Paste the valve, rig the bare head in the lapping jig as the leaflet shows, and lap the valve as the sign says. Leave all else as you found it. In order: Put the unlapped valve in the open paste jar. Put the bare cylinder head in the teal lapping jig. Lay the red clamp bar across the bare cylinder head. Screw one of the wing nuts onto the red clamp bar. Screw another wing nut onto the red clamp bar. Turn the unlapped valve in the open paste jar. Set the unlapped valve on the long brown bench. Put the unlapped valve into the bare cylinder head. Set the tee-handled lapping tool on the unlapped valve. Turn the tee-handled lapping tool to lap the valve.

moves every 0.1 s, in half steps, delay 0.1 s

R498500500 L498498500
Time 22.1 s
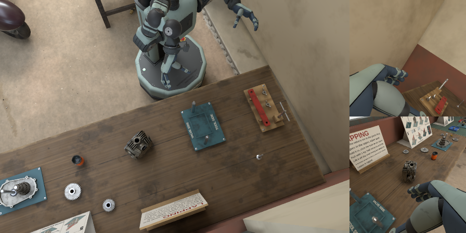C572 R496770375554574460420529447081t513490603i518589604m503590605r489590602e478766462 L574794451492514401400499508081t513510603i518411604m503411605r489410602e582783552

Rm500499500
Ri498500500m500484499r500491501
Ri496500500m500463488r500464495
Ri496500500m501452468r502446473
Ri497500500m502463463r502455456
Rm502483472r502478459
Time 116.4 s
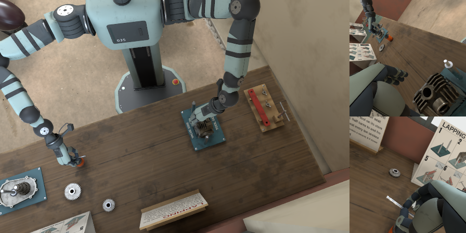C572 R391803303537593504510500401000t515531590i516545592m506536557r492535551e335730379 L521787341511599503595488527081t513511603i518411604m503410605r490410602e548691398

hold
hold
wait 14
Lr500501501
Li501500500m501500500r500511502
Lr500535496
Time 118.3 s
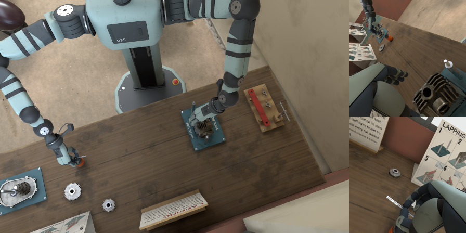C572 R391803303537593504510500401000t515531590i516544592m506536557r492535551e335730379 L521787341511599503595488527081t513511603i518411604m503410605r490412603e548691398

Li502500500m502500500r501553473
Lr502545458
Rt500501500i500497498 Lr502523461
hold
hold
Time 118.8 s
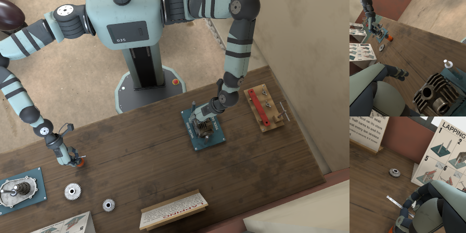C572 R391803303537593504510500401000t515531590i516544592m506536557r492535551e335730379 L521787341511599503595488527081t513511603i520411604m505410605r492467562e548691398

Lr500500496
Lt500497501i500502500m500504500r500499497
L503500503500498500500t500499500i500501500m500501500
L507500504500492500500t500497501i500501500m500504500
L514504505500482500500i500501501m500501500
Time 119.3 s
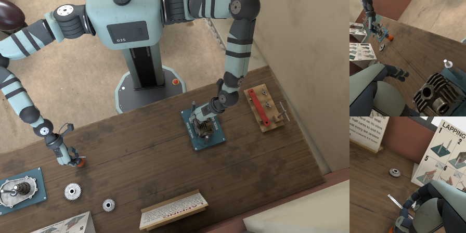C572 R391803303537593504510500401000t515531591i516544592m506536557r492535551e335730379 L522788341511599504595488530081t513509603i520412604m505412605r492466556e549691398

L520506507498472499500i500502501
L526510512498466499500t500497501i500504501m500503500
L528510512498464499500i500503500m500501500
L528510512498462500500t500495500i500503500m500504500e525512527
L528510512498462500500t500497500i500499500m500502500e526512529
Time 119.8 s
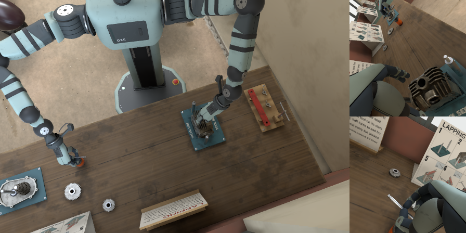C572 R391803303537593504510500401000t515531591i516544592m506536557r492535551e335730379 L527790343511599505584488553078t513506604i520416605m505415605r492466556e552691403

L530510511498462499500t500485502i500506502m500508501r500500498
L530510511498462499500t500499500i500502500m500502500r500500499
L528510512498462499500t500497500i500503500m500504500
L528510512498462499500t500501499i500501499m500504500
L527510510498462499500t500498499i500502499m500505500
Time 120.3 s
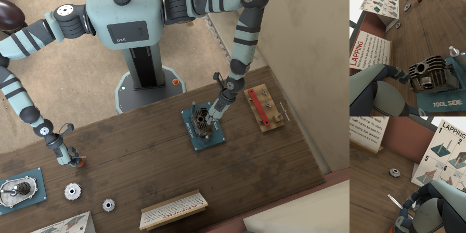C572 R391803303537593504510500401000t515531591i516544592m506536557r492535551e335730379 L535793346509599507561489579066t513499605i520420606m505421605r492466555e558693410

L527510510498462499500t500497500i500503500m500505500r500500501
L528510512498462499500t500496500i500504500m500505500
L528510512498462499500t500495500i500505500m500505500
L530508511498462499500m500505500
L530510511498462499500t500496500i500504500
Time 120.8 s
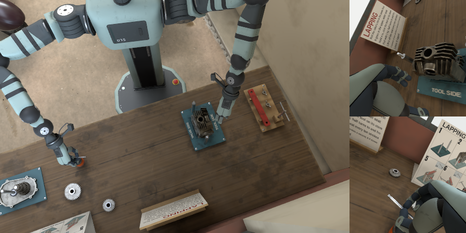C572 R391803303537593504510500401000t515531591i516544592m506536557r492535551e335730379 L542796348508599507530491595054t513494605i520425605m505428605r492466556e560694415

L527510510498462499500t500496500i500505500m500503500e507508504
L528510512498462499500
L528510512498462499500t500499500i500501500
L530510511498462499500t500490499i500504500m500505499r500500499
L528510512498462499500t500499500i500501500m500501500r500501500
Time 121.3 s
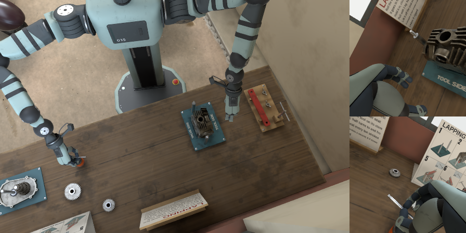C572 R392803303537593504510500401000t515531591i516544592m506536557r492535551e335730379 L549798350506600508496493600046t513490605i520430605m505432605r492466556e561696416

L528508512498462499500t500494500i500504500m500503500r500500499
L528510512498462499500t499504500i501500500m500498500r500501500
L527510510498462499500r499500500
L528510512498462499500i500499500r500500501
L530510511498462499500t500502500
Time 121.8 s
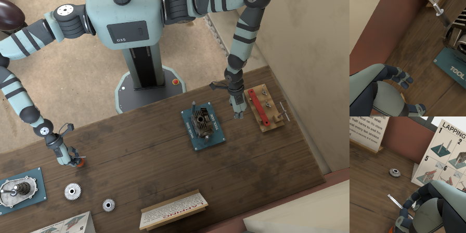C572 R391803303537593504510500401000t515531591i516544592m506536557r492535551e335730379 L557801352504600507463495593042t512488604i520433605m505433605r491467555e561696413

L530510511498460499500
L528510512498460500500
L528508512498462499500e493508473
L528508512500462498500
L528510512498462499500
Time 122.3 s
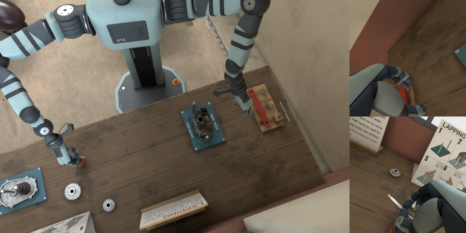C572 R391803303537593504510500401000t515531591i516544592m506536557r492535551e335730379 L564804355502600506433497574044t512489604i520432605m505433605r492466556e559696407

L528510512498462499500
L530510511498462499500
L530510511498462499500
L528510512498462499500
L528510512498462499500
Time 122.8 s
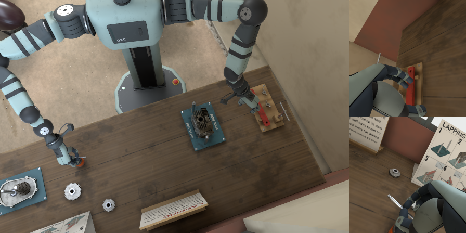C572 R391803303537593504510500401000t515531591i516544592m506536557r492535551e335730379 L571807357501600504412498547044t512489604i520432605m505433605r492466556e556699400

L528510512498462500500
L528510512498462500500
L528508512498462499500
L528508512500462498500
L527510510500462498500
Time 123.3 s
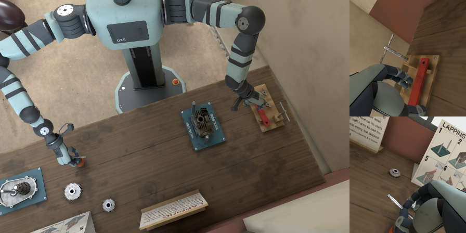C572 R391803303537593504510500401000t515531591i516544592m506536557r492535551e335730379 L578810359500600502401499515044t512489604i520432605m505433605r492466556e555702394

L527510510498462499500
L528510512498462499500
L528510514498460499500
L528510512498462499500
L527508510498464499500
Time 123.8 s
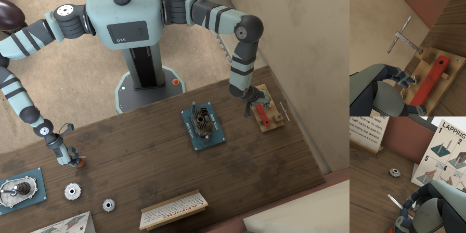C572 R391803303537593504510500401000t515531591i516544592m506536557r492535551e335730379 L586813362500600501402500480044t512489604i520432605m505433605r492466556e554708390

L518506508498474500500
hold
hold
L500500502t500499500
L500508502t500498500i500501500r500500499
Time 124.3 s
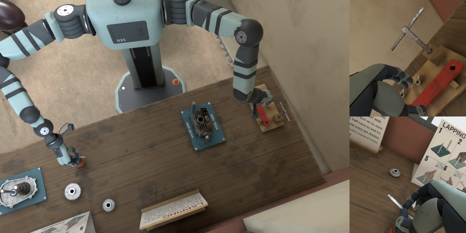C572 R392803303537593504510500401000t515531591i516544592m506536557r492535551e335730379 L589814363500600500406500466044t512489604i520432605m505433605r492466556e555711388

L503518503t501493500i500503500m500503500r500500498
Rt500503498i500498499 L503528503500498498500t500497500r500500499
L503532503t500498500i500501500m500501500
L501530504t500493499i500504499m500503499
L500526502500500500500t500501500i500501500m500499500r500500501
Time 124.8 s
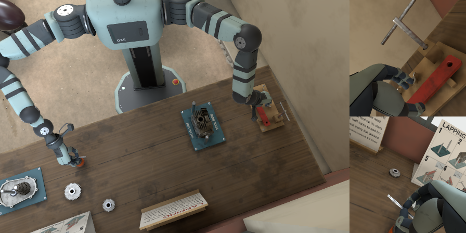C572 R392803303537593504510500401000t515531590i516544592m506536557r492535551e335730379 L589820363500600500406500465037t513485604i520435605m505435605r492466555e555715386

L499522502t500496500i500503500m500502500r499500500
L499520502t500503500i500500501m500501501r500500501
Lt500502500
hold
Li500500499
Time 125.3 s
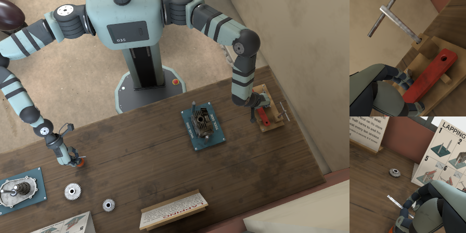C572 R392803303537593504510500401000t515531590i516544592m506536557r492535551e335730379 L589825363500600500406500465035t513484604i520437606m505437605r492466556e554719384

Lt500497500i500506499m500503500
Lt500496500i500507499m500505500
Li500505500
Lt500496500i500504500m500505500
Lt500497500i500504500m500505500
Lt500496500i500504500m500505500
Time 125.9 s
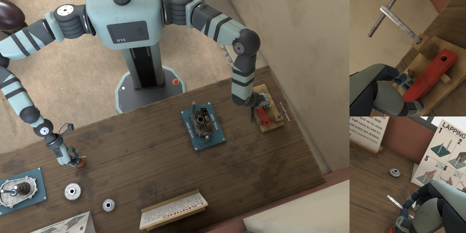C572 R391803303537593504510500401000t515531590i516544592m506536557r492535551e335730379 L589825363500600500406500465025t513480604i520443605m505443605r492466556e554719384

Lt500501500i500499500m500503500
Lt500495499i500502499m500502499r500500499
L499500502t501489498i499505499m500504498r500500497
Lt501485496i499507498m500506497
hold
Lt501486496i499508498m500508497r500500498
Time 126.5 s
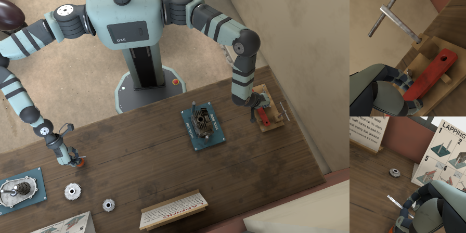C572 R391803303537593504510500401000t515531590i516544592m506536557r492535551e335730379 L589825363500600500406500465021t513478604i520444605m505444605r492466553e554719384

L500492502r500500498
L500480502r500500498
L500466502r500500498
L499456502e504474516
L499452502r500500498
L499458502
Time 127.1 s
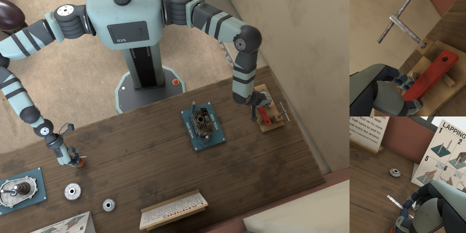C572 R392803303537593504510500401000t515531590i516544592m506536557r492535551e334730379 L589820363500600500406500465021t513479604i520445605m505445605r492466550e555715386

L500470502
L500484502r500499498
hold
hold
hold
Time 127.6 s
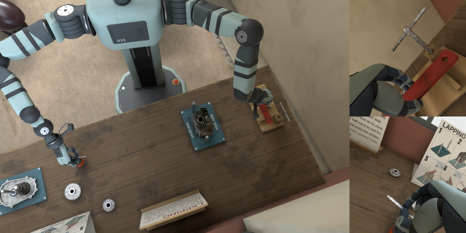C572 R392803303537593504510500401000t515531590i516544592m506536557r492535551e335730379 L589814363500600500406500465021t513479604i520445605m505445605r492465548e555711389

L490492500r500499499
L477484499
L454470497502500500500
Rt500502499 L435460495
L418452493502502500500
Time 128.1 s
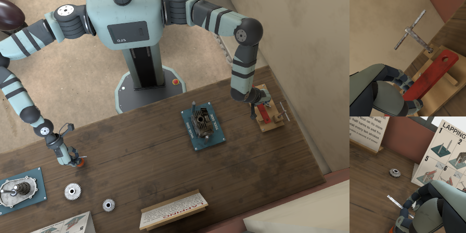C572 R392803303537593504510500401000t515531590i516544592m506536557r492535551e334730379 L585811363500600500406501465021t513479604i520445605m505445605r492464547e553709388

L413450489
L410458477
L411468464498500500500e435474462
L409478459e428480458
L407480457498502500500
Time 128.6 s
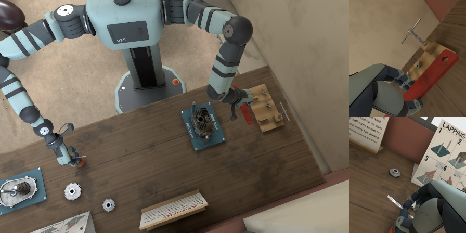C572 R391803303537593504510500401000t515531590i516544592m506536557r492535551e334730379 L563801357501600500406501466021t513479604i520445605m505445605r492464547e542700383

L405480464
L402478471e422488468
L401478475500502500500e413486472
L401476475e414488478
L411464475500502498500e423486488
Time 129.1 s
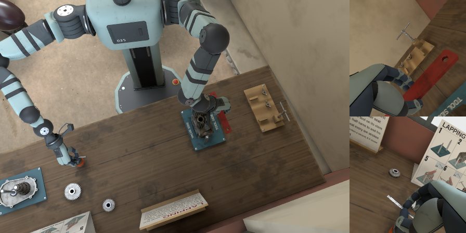C572 R391803303537593504510500401000t515531590i516544592m506536557r492535551e334730379 L538796348501600500406501467021t513479604i520445605m505445605r492464547e522696374

L423452474e418476500
L443450477500500498500e430476507
L463458484e454484507
L484476494498500500500e480494503
hold
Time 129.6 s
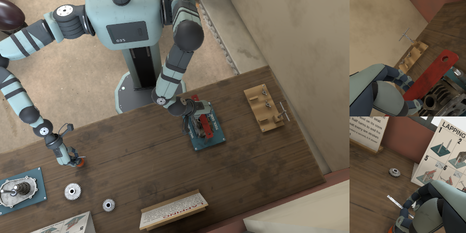C572 R391804303537593504510500401000t515531590i516544592m506536557r492535551e334730379 L519786341503600500405503468021t513479604i520445605m505445605r492464547e505691374

hold
hold
hold
hold
hold
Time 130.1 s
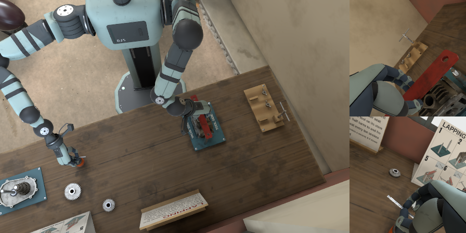C572 R391803303537593504510500401000t515531590i516544592m506536557r492535551e335730379 L519785341503600499405502468021t513479604i520445605m505445605r492464547e504690375

hold
L505498503
hold
hold
hold
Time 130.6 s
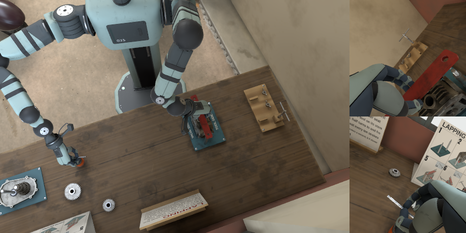C572 R391803303537593504510500401000t515531590i516544592m506536557r492535551e334730379 L519785341503600499405502468021t513479604i520445605m505445605r492464547e505690375

L501506506
L501516506
L501526506500498500500
L501528506
L501524506
L501516504m499506498
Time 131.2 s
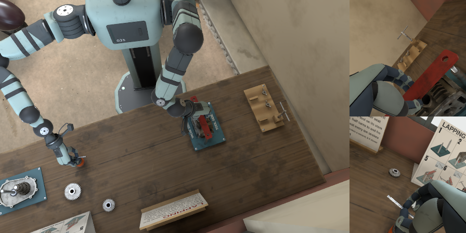C572 R391803303537593504510500401000t515531590i516544592m506536557r492535551e335730379 L519790341503600499406502467021t513479604i520445605m505445605r492464547e505693372

L501508504
Rt500501500i501497498
hold
hold
hold
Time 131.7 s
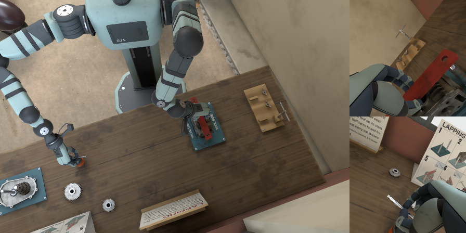C572 R391803303537593504510500401000t515530591i516544591m506536557r492535551e334730379 L519793341503600499406502467021t513479604i520445605m504445605r492464547e505695371

L502500501
L502502501
Rt500503498 L503502503
Rt500503498i500499500 L501504504
Rt500504498i500498499 L501504504
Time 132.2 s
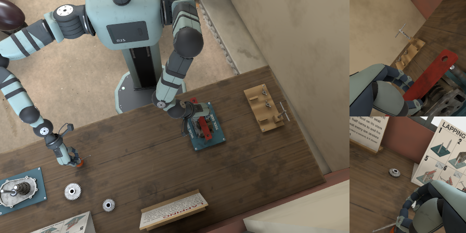C572 R391803303537593504510500401000t515531590i517542590m506536557r492535551e334730379 L519794341503600499406502467021t513479604i520445605m504445605r492464547e505695371

Rm500501499r500500499 L500502502
Rt500504499i500497499r500501498
Rm500501498
Rt501504498m500500498r500501498
Rt500502499i500499499m500500499
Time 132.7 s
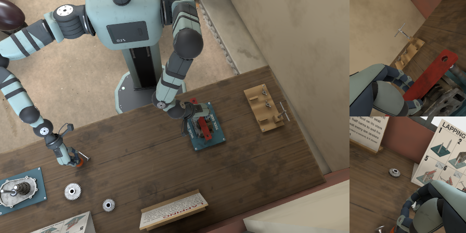C572 R391803303537593504510500401000t514533590i516542591m506537555r492535549e335730379 L519794341503600499406502467021t513479604i520445605m504445605r492464547e505696371

Ri500498499m500500501r500500501
Rr500499502
Ri500499499m500500502 L503500503
L503504503
Rr500500501 L503506503
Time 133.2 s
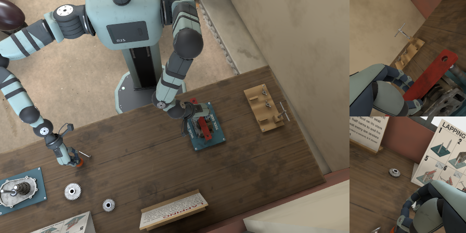C572 R391803303537593504510500401000t514533590i516542591m506537556r492535550e334730379 L519795341503600499406502467021t513479604i520445605m504445605r492464547e505696370

L501506504
L501508504
Rm500500501 L501508504
L501508504
L500506502
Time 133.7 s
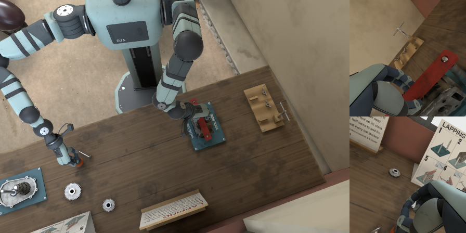C572 R391803303537593504510500401000t514533590i516542591m506537557r492535551e334730379 L519797341503600499406502467021t513479604i520445605m504445605r492464547e505698370

L502506501
L502506501
L503508503
L501510504
L500496502
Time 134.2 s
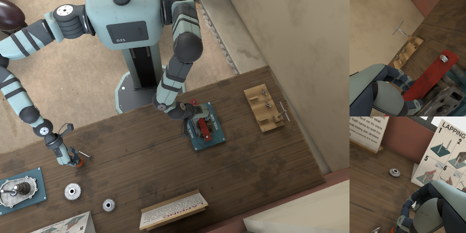C572 R391803303537593504510500401000t514533590i516542591m506537557r492535551e335730379 L519799341503600499406503467021t513479604i520445605m504445605r492464547e505699369

L500496502
hold
hold
Ri501498499
hold
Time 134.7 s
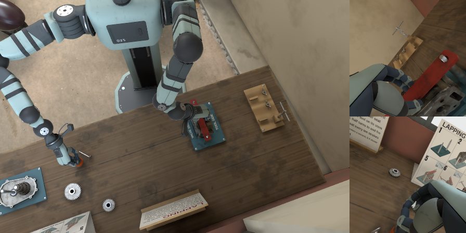C572 R391803303537593504510500401000t514533590i516542591m506537557r492535551e335730379 L519798341503600499406503467021t513479604i520445605m504445605r492464547e505699369

L501500504t501492498i500504499m500503499
Lt500499500i500501500m500501500
Lt500501500i500499500m500499500
hold
Lt500500499i500498500m500498500
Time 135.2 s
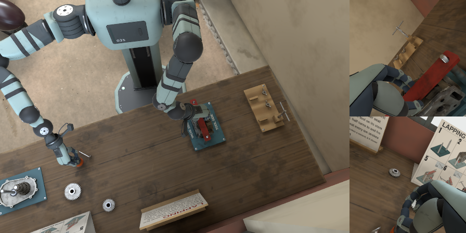C572 R391803303537593504510500401000t514533590i517542591m506537557r492535551e334730379 L519798341503600499406503467024t512481604i520445605m505445605r492464547e505699369

Lt500501500m500498500
Lt500504500i500495500m500494500
Lt500508500i500491500m500489500r500501504
Lt500506500m500488500r500502506
Lt500503500m501495500r500502507
hold
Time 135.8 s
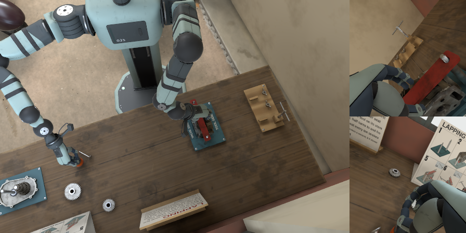C572 R391803303537593504510500401000t514533590i517542591m506537557r492535551e335730379 L519799342503600499406502467041t512488604i520435605m505433605r492466551e505699369

Lr500500503
L502494501m500501500
L502482501
L503466503r500500501
L501452504
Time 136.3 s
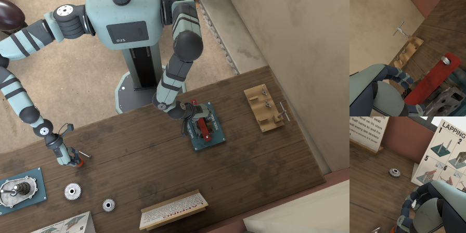C572 R391803303537593504510500401000t514533590i517542591m506537557r492535551e335730379 L519796341503600499406502467041t512488604i520434605m505434605r492466555e505698369

L501450504
L500456502
L500470502
hold
hold
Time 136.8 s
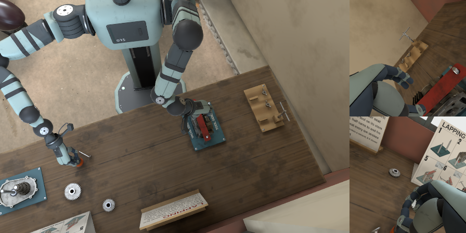C572 R391803303537593504510500401000t514533590i517542591m506537557r492535551e335730379 L519786341503600499406502467041t512488604i520434605m505434605r492466555e505690374

hold
hold
L515502509t500499500i500501500m500501500
L529508518500498498500t500497500i500502500
L550516529501496494500t501492499i499504499m500503499r500500499
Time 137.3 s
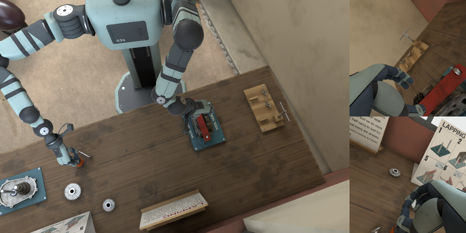C572 R391803303537593504510500401000t514533590i517542591m506537557r492535551e335730379 L522787343504600499406503467040t512487604i520435605m505434605r492466555e506690375

L572526540501496489500t500497500i500503500m500502500r499500500
L587534544501494489500t500496500i500505500m500504500r499500500
L593538545502494493500t500498501m500504501r500500501
L596544540503492497500t500497500i500504500m500504500
L597552536503490503500t500499500i500501500m500500501
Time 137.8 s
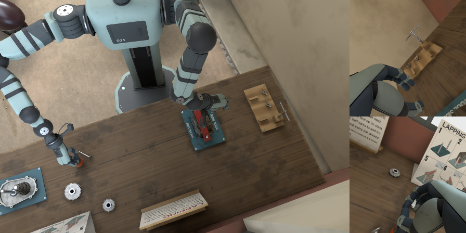C572 R391803303537593504510500401000t514533590i517542591m506537557r492535551e335730379 L543796353510599502408510462028t513481604i520441605m505439605r491466556e518695373

L597558527502490510500t500495499i500503499m500502499r500500499
L596558524503490512500t499500500i500501500m500501500r500500499
L598554523502490510500t500498500
L601550525500490508500t500494499i500503500m500503499r500500499
L603542526498492507500t500501500i500499500m500501500r500500501
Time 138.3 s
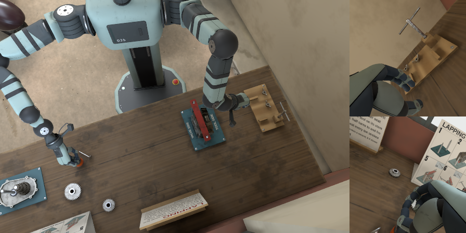C572 R391803303537593504510500401000t514533590i517542591m506537557r492535551e334730379 L568810359501600505412503453023t513478604i520443605m505441605r492466555e536706375

L604536528495492503500r500500501
L604532530494492501500
L604528530494494499500
L594514528
L577500526496502499500
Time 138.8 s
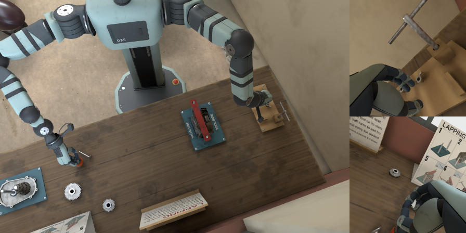C572 R392803303537593504510500401000t514533590i517542591m506537557r492535551e334730379 L592818365499600501414500448025t512479604i520442605m505442605r492466556e547713380

L546494518498504500500
hold
hold
hold
hold
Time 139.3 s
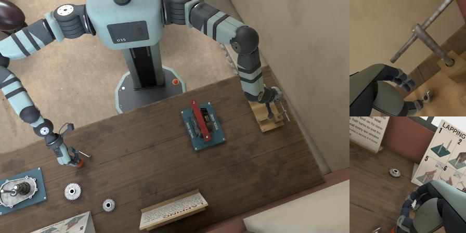C572 R391803303537593504510500401000t514533590i517542591m506537557r492535551e335730379 L601818367499600500413499450025t512480604i520442605m505442605r492466556e552714383

hold
L498500500
hold
hold
hold
L499508502
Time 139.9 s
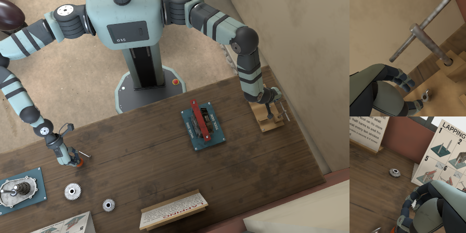C572 R392803303537593504510500401000t514533590i517542591m506537557r492535551e335730379 L600818367499600500413499450025t512480604i520442605m505442605r492466556e552714383

L499520502500502498500
L498528500
L498530500500502498500
L499526502
L500520502
